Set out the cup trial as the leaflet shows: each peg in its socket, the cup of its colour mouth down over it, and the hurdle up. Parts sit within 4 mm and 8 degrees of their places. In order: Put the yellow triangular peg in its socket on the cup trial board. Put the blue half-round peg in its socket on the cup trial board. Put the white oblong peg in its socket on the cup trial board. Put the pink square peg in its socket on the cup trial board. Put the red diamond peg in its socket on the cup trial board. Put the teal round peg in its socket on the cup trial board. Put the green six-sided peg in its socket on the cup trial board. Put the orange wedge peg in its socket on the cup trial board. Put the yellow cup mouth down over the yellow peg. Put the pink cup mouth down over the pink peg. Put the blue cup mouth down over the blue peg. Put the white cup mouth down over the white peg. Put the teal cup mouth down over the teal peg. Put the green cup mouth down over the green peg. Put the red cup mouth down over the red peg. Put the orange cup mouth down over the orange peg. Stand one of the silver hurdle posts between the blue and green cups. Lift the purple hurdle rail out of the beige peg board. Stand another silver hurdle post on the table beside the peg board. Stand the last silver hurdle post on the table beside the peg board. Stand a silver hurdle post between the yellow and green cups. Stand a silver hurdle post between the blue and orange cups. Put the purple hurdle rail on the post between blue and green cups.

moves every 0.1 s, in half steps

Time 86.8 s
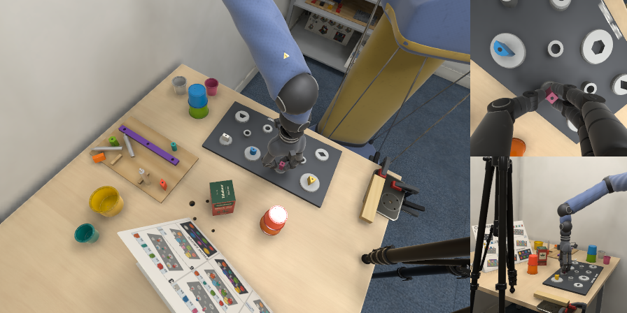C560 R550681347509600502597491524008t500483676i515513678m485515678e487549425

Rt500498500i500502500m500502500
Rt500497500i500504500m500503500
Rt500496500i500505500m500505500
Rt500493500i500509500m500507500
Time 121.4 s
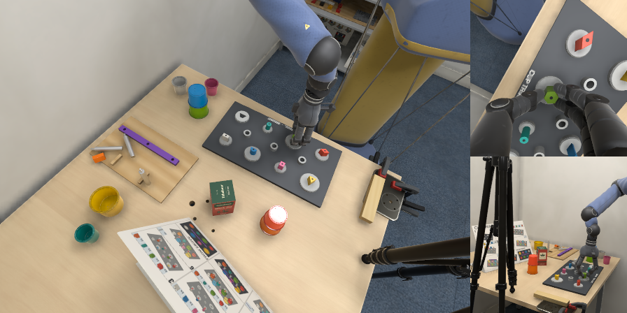C560 R566681377500600493497493400015t500482676i515518678m485520677e486554443

R502494500t500502499i500498499m500498499
Rt500499500i500501500m500501500
Rt500498500i500502500m500502500
Rt500497500i500504500m500503500
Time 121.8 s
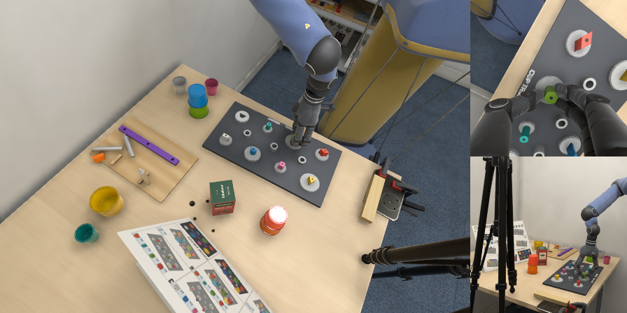C560 R566680377500600493497493400019t500479676i515519678m485522678e486554443

Rt500496500i500504500m500504500
Rt500493500i500506500m500506500
Ri500505500m500503500
hold
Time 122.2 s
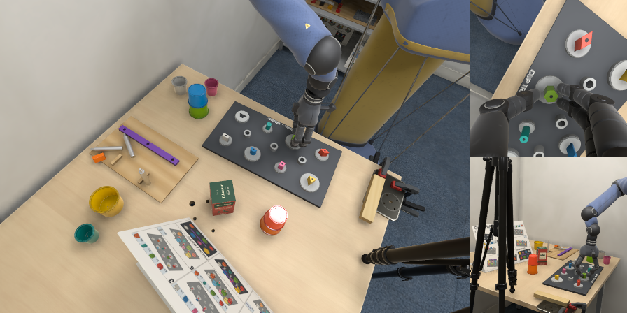C560 R566680377500600493497493400031t500473676i515525678m485526678e486554443

hold
hold
R502484502m500501500
R500464502
R498436500
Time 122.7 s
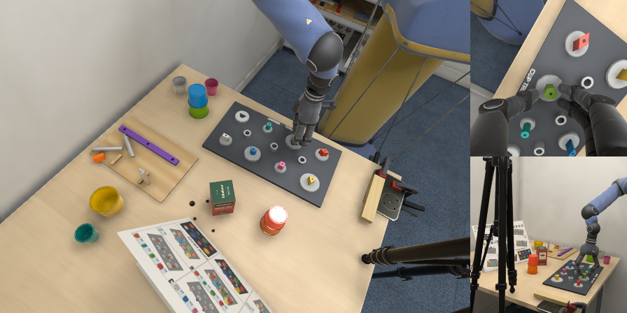C560 R566677377500600492497492400032t500472676i515526678m485527678e486553444

R488414502
R448420505
R408444508
R388464508504500500500
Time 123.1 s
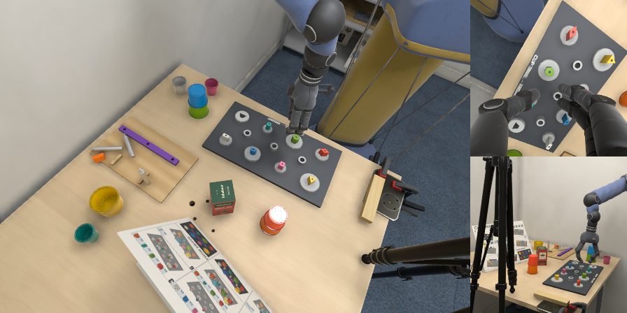C560 R555661378500600492497492400032t500472676i515526678m485527678e486542459

R382474506
R380480504
R384484506502500502500e513474566
R382486506e513486554
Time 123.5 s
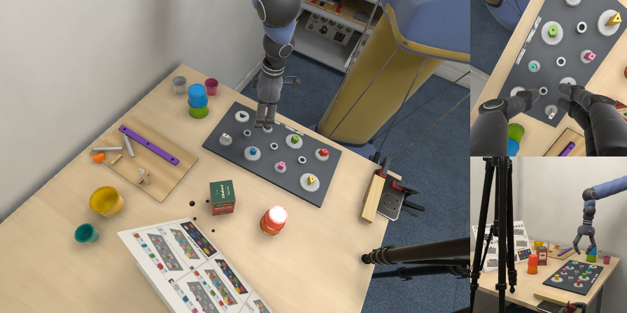C560 R528657379500600495497495400032t500472676i515526678m485527678e489535476

R380488506502502502500
R382488508
R382488508504500502500
R384486506
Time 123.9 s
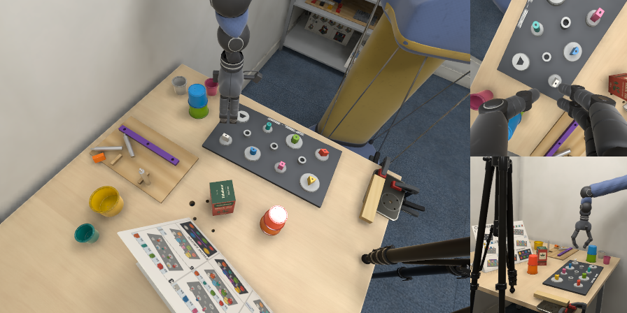C560 R501655381500600497497497400032t500472676i515526678m485527678e491532483

R382486506502500502500
R390488508502500502500
R400488506e498508492
R426490503
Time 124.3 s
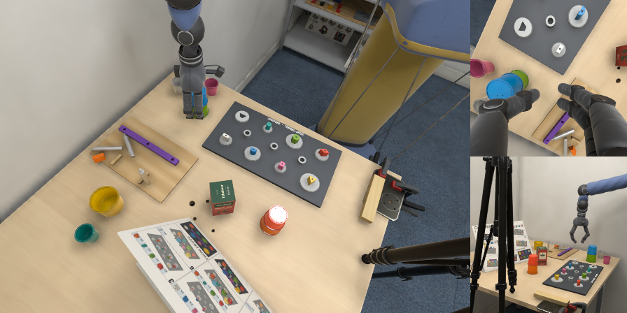C560 R475653382501600499497499400032t500472676i515526678m485527678e491531484

R454492503502500504500
R480494502
hold
hold
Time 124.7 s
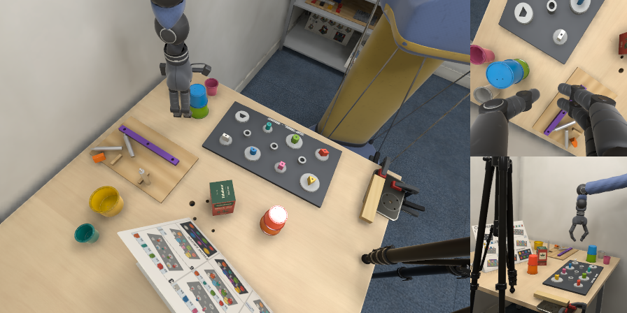C560 R469652382500600500497500400032t500472676i515526678m485527678e491532482

hold
hold
hold
R502498500
hold
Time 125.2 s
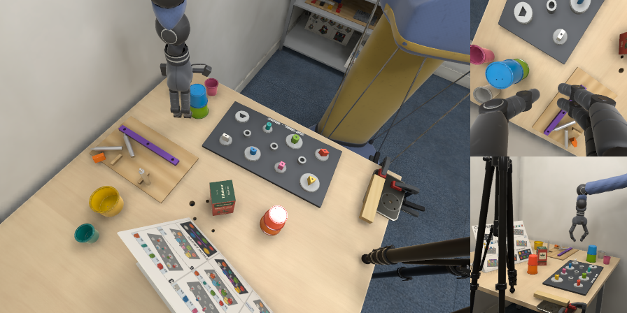C560 R469653382499600500497500400032t500472676i515526678m485527678e491532482

hold
hold
R502492502e498498498
R502480502e500484496
R502464500e498472496
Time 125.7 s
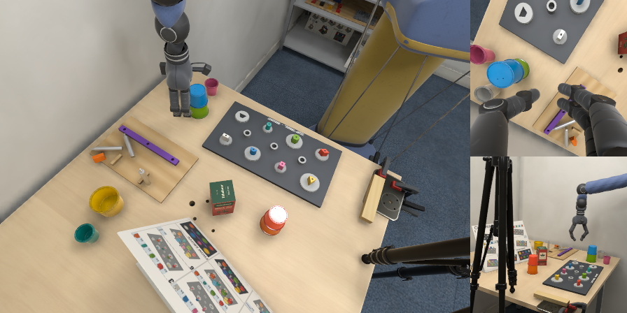C560 R469651382499600499497499400032t500472676i515526678m485527678e491530482

R504460504e498466496
R504464500e498466496
R504484502e498486496
Re500498496
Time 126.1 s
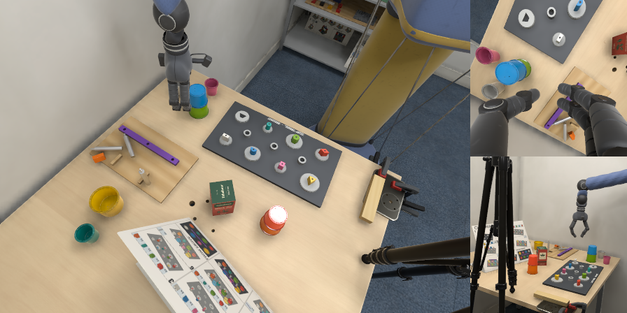C560 R469645382499600500497500400032t500472676i515526678m485527678e491524482

hold
hold
hold
hold
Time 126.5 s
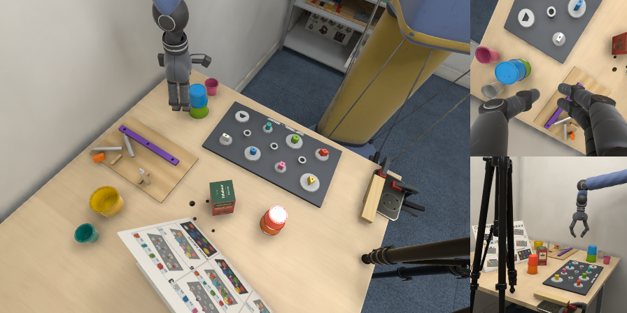C560 R469645382499600500497500400032t500472676i515526678m485527678e491524482

B500496508
B500488523
B500480536
B500476543
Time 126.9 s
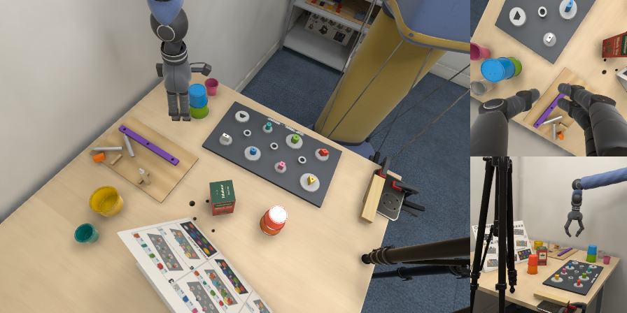C560 R469644369499600499503499400032t500472676i515526678m485527678e484524471

B500476543
B500481533
B500490517
hold
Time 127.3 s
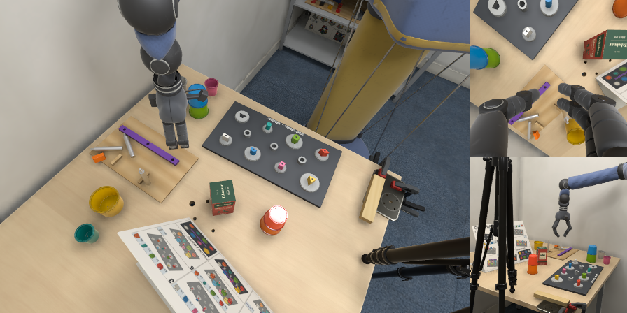C560 R469645350500600500513500401032t500472676i515526678m485527678e475524453

hold
hold
hold
R482506500500506500500t500496500i500504500m500503500
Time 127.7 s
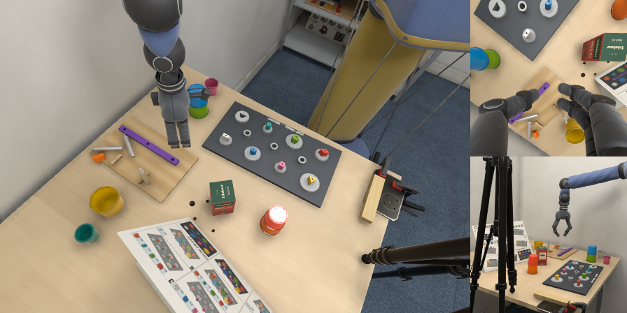C560 R470644350499600500513500401032t500472676i515526678m485527678e475524452

R466508503500514500500t500494500i500506500m500505500
R436514503500524500500
R408524502500536500500
R392530500500542500500
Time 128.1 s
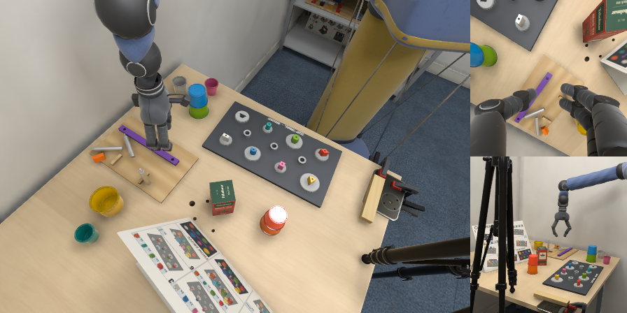C560 R456649350500600500495500400043t500466676i515532678m485532678e475525450

R382532500500544502500
R382532502500544502500
R384532502498544502500
R392528502498542504500
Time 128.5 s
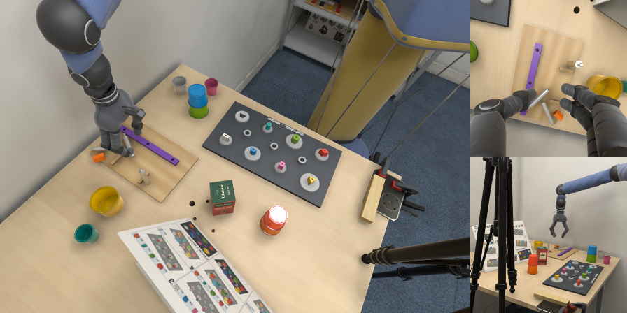C560 R429657350502600500461501408044t500466676i515532678m485532678e474529440

R396526504500540504500
R404526502500536504500
R414528502500534504500
R424532501500530504500
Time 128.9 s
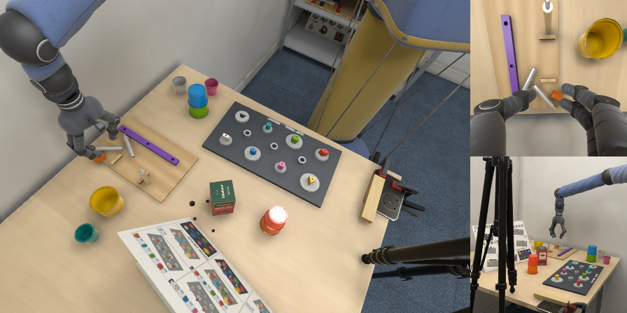C560 R407664350501600500437501423044t500466676i515532678m485532678e475536426

R434536501500524504500e512546412
R456544501500516504500
R478544498498510504500
R494538502
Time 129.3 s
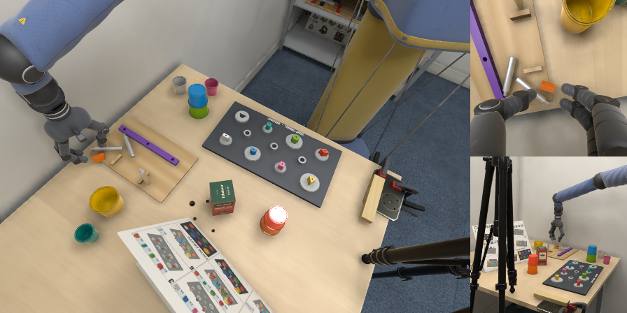C560 R396675350501600500426501432044t500466676i515532678m485532678e477544413

R502522504
R504508504
hold
R504496502500500500500
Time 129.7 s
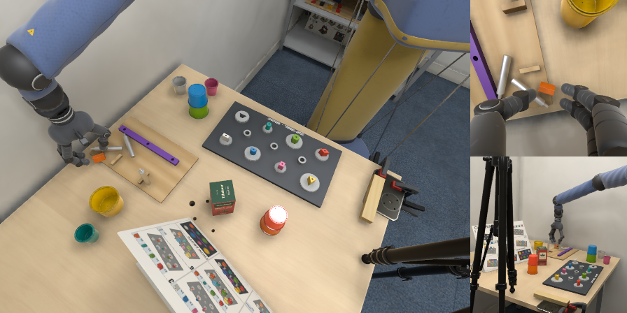C560 R396678350500600500426500432044t500466676i515532678m485532678e477546412

hold
hold
hold
hold
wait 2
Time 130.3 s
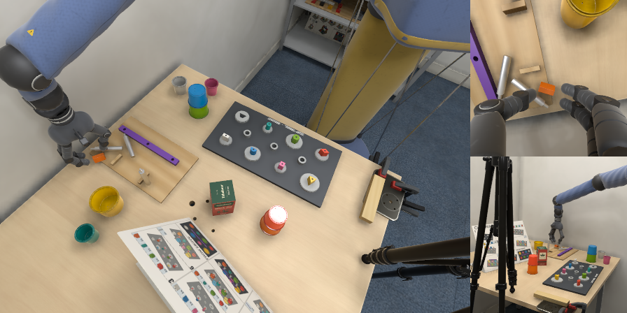C560 R396678350500600500426500432044t500466676i515532678m485532678e477546412

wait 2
R508500502
R512506502500498500500t500504500i500497500m500497500
R512512502t500501500i500499500m500499500
R512516502500498500500t500504499i500496499m500496499
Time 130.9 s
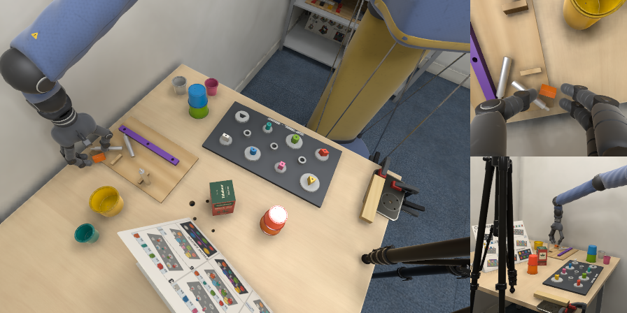C560 R397680350500600500427500432040t500468676i515531678m485531678e477547412

R508514502t500501500i500499500m500499500
R504510504t500505499i500496499m500496499
R504504504t500500501i500500501m500500501
Rt500498501i500501501m500501501
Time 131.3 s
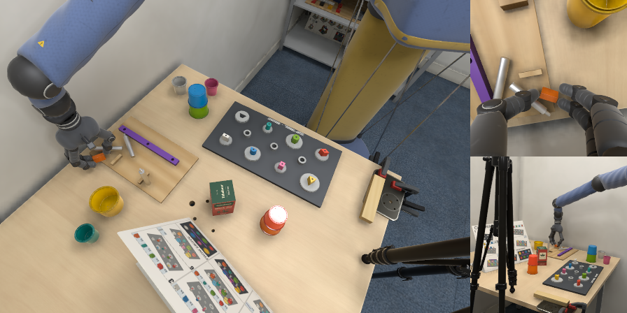C560 R398683350500600500427500431034t500471676i515528677m485528677e477548411

R504496502
hold
hold
R502498502
R502500502
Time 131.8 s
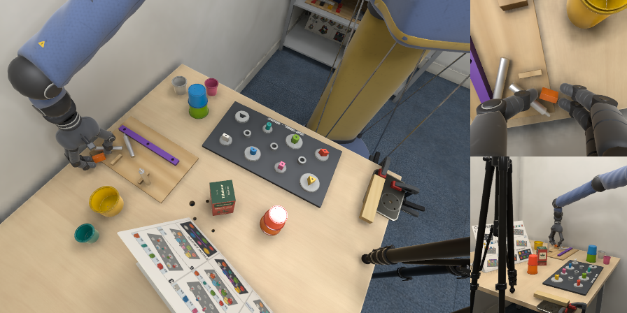C560 R398684350500600500427500431039t500469677i515530678m485530678e477548411

R504502504
R504506504
R504506502
R504506502
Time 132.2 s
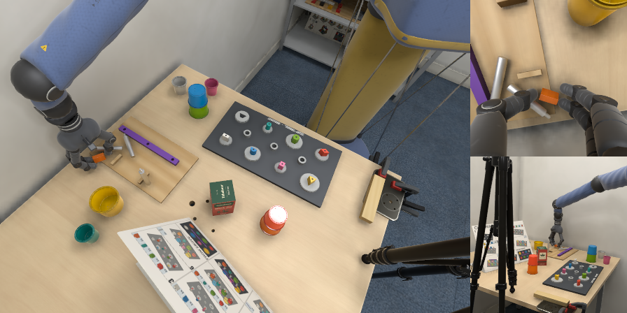C560 R398686350500600500427500431039t500469677i515530678m485530678e478549410

R504508502
R504494502
R504494500
hold
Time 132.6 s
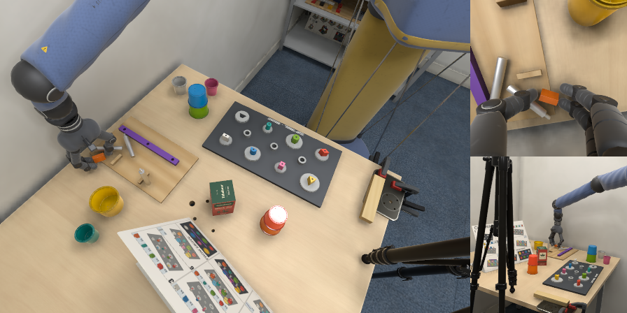C560 R398686350501600500427500431039t500468676i515530678m485530678e478550410

hold
hold
hold
Rt500501500i500499500m500499500
Rt500505500i500495500m500495500
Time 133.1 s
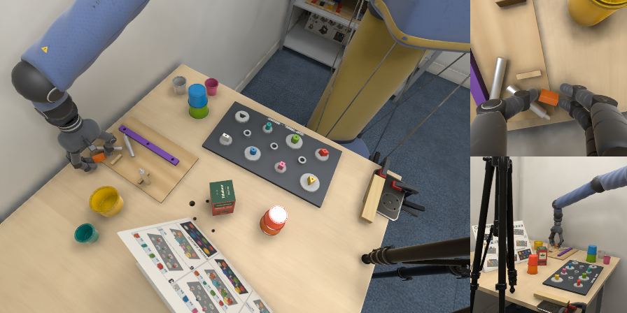C560 R398686350500600500427500431038t500469677i515529678m485529678e478550410

hold
Rt500505500i500495500m500495500
Rt500501499i500499499m500499499
Rt500504499i500498499m500497499
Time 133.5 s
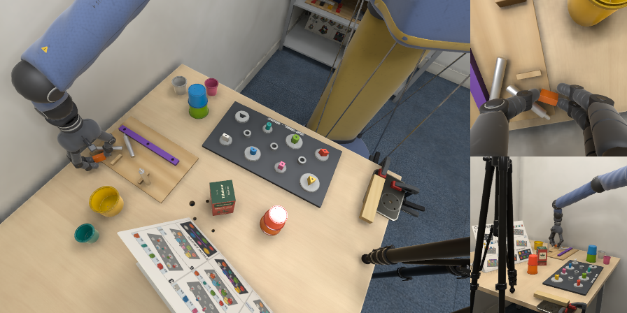C560 R398686350500600500427500431031t500472676i515524678m485526678e478550410

R504496502t500506498i500497499m500495498
hold
Ri500497499m500493498
Rt500505499
Ri500498500
hold
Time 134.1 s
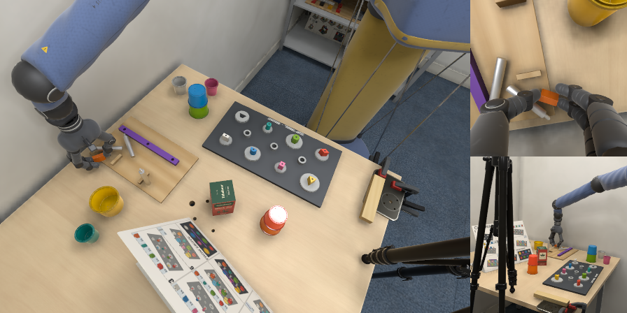C560 R398686350500600500427500431027t500474676i515521677m485527678e478550410

Rm500492498
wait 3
R504496504
hold
hold
R504492502
R504480502
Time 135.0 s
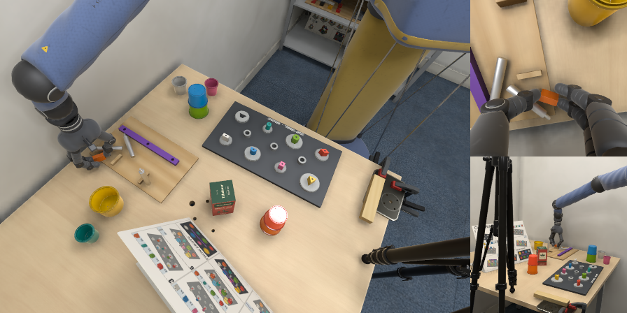C560 R398686350500600500427500431027t500474676i515520677m485526678e478549410

R504460502500498502500
R510420502500492502500
R522388498500484500500
R546388491500464498500
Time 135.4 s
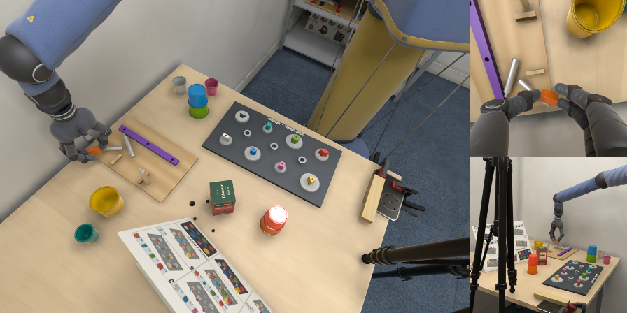C560 R400670349499600500432499427027t500474676i515520677m485526678e475540420

R568408481500446498500
R578432476502436498500
R580454476502434498500
R580470476502432498500
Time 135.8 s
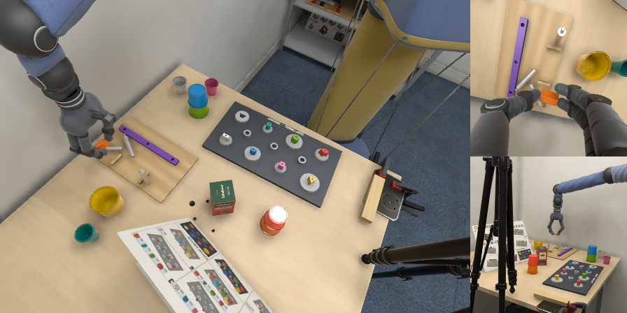C560 R416654344499600500472499404027t500474676i515520677m485526678e474533431

R580476476502432498500
R582480476502432498500
R580482478500434498500
R580482476500434496500
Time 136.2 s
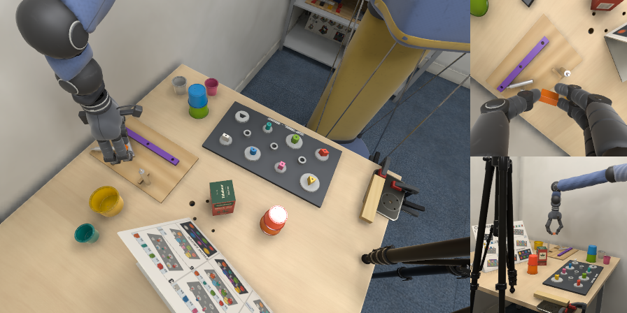C560 R433650339498600500524500403027t500474676i515520677m485526678e474531435

R580482476502434498500
R580484476500434498500
R580484476500434498500
R578482478500434498500
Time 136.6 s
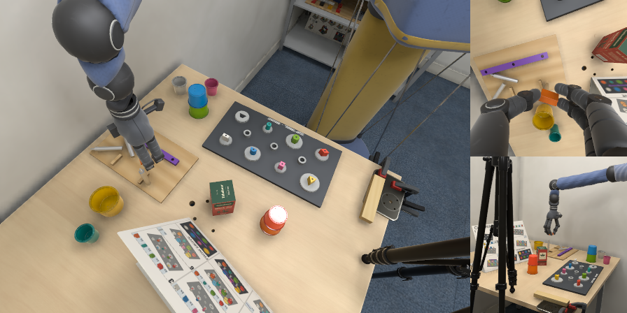C560 R450647334499600500569501427027t500474676i515520677m485526678e474530435

R580482476500434498500
R580482476500434498500
R578482478502434498500
R578482478502434500500
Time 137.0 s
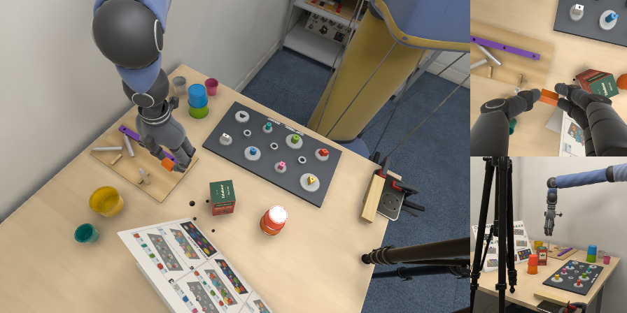C560 R467644328499600500596501471027t500474676i515520677m485526678e474531432

R578482476500434500500
R580482476500436498500
R580482476500434498500
R580482478500434498500
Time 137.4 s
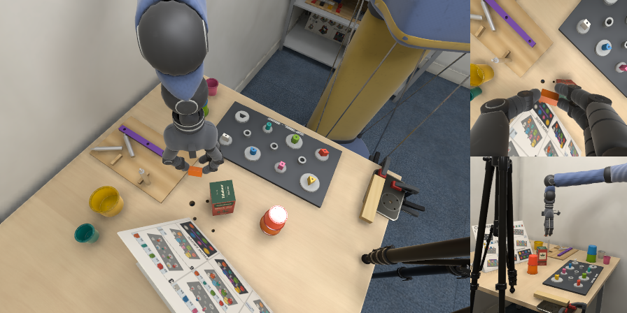C560 R484640323499600500597501523027t500474676i515520677m485526678e474533427

R578482478500434498500e501506466
R580482476502434500500e503506460
R578484478502436500500e503508458
R570486481500442498500e503506464
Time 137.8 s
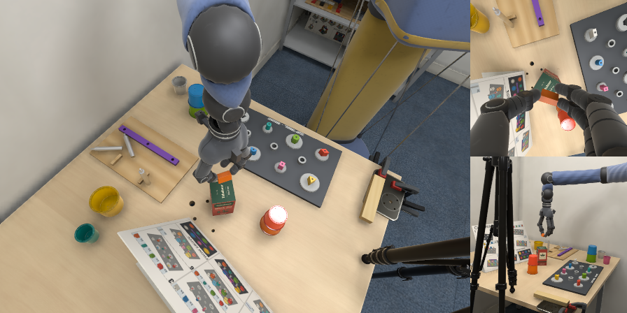C560 R501638317499600500574501567027t500474676i515520677m485526678e475534419

R560484483500448498500e503500466
R560486485500450500500e503494466
R568486483500444500500e505490456
R576488479500438498500e507490450
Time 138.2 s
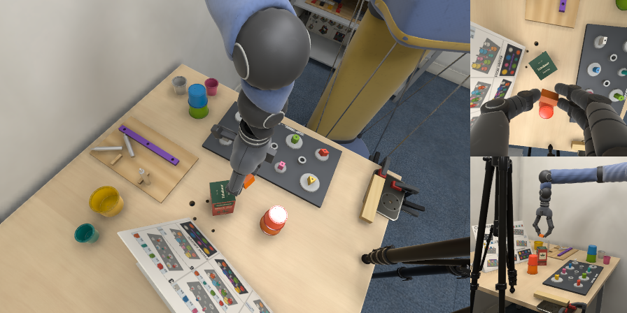C560 R515635313499600500540501592027t500474676i515520677m485526678e476533410

R580498476500434498500
R578512478500434500500
R576538479500436500500
R566560483500446500500
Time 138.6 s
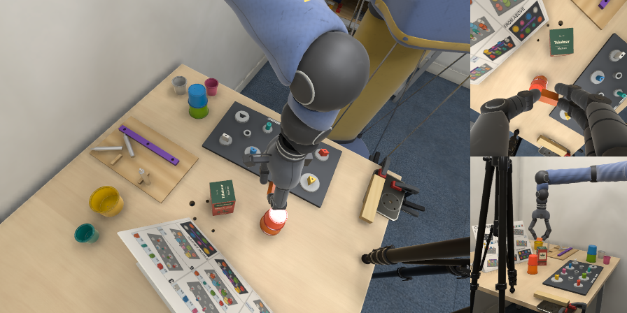C560 R532639307499600500490500600027t500474676i515520677m485526678e479534397

R544570489500464498500
R520566498500484498500
R506546502498496500500
R502524504
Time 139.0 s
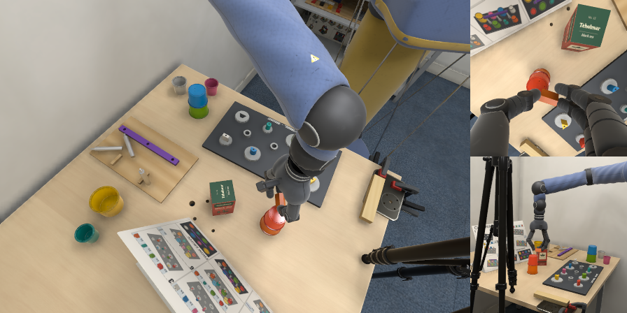C560 R538653306499600500473500596027t500474676i515520677m485526678e481539391

hold
R502498502
hold
hold
hold
